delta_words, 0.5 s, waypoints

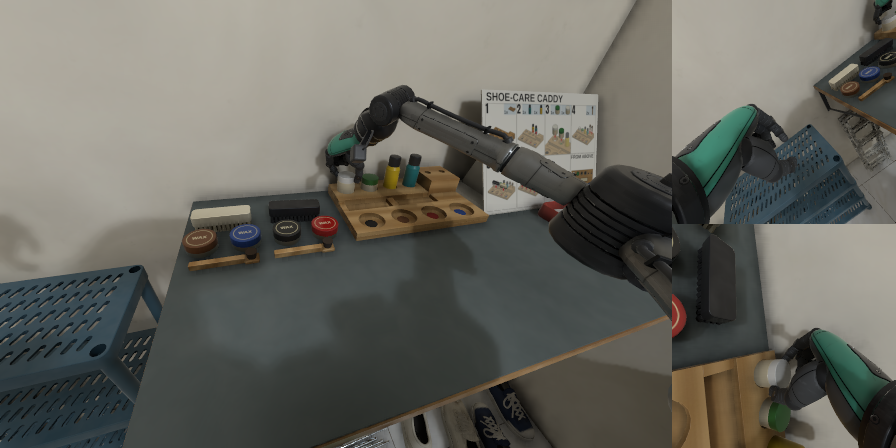R 43 258 573, 20 91 37, -88 0 48, 24, tips 15 19 124, 15 72 125, 6 45 63, -10 43 56, -22 41 51. L -408 164 125, 8 96 26, 11 25 -96, 14, tips 15 -26 124, 15 -68 125, 6 -43 74, -10 -40 66, -21 -39 60. Base. Head -17 22. Camera 323, 4 58 82, 100 -7 0

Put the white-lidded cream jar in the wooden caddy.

R down 9 close 16t501515497i502485497m500499501r500499500l501499501 L right 0t500500500i500500500m500500500r500500500l500500500
